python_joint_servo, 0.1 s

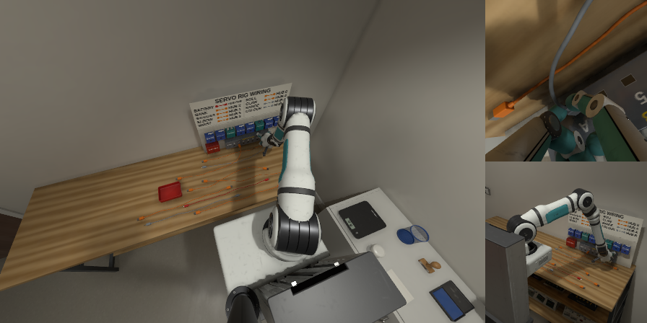R joints 26 65 90 -53 -21 31, 710 -240 50, 65 0 -76, 76 0 65, 38, tips 0 28 100, 9 0 147, 16 22 108, -15 20 107, -9 1 147. Torso joints 875. Camera 10 161 950, 53 -18 -83, -33 -95 0
arm.servo_j([0.457, 1.143, 1.566, -0.931, -0.363, 0.542])
arm.gripper.move(0.038)
arm.move_thumb(0.000, 0.028, 0.100)
arm.move_index(0.009, 0.000, 0.147)
arm.move_middle(0.016, 0.022, 0.108)
arm.move_ring(-0.015, 0.020, 0.107)
arm.move_little(-0.009, 0.001, 0.147)
torso.move(0.875)

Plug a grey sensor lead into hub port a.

arm.servo_j([0.457, 1.142, 1.567, -0.921, -0.370, 0.533])
arm.move_index(0.006, -0.005, 0.146)
arm.move_ring(-0.015, 0.021, 0.107)
arm.move_little(-0.007, -0.005, 0.146)
